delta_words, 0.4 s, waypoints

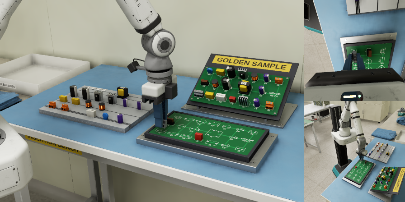R 1 491 1021, -1 100 0, 52 0 86, 13. Base. Camera 553, -2 39 92, 100 5 0

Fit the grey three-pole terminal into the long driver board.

R down 9 close 13 B500500500
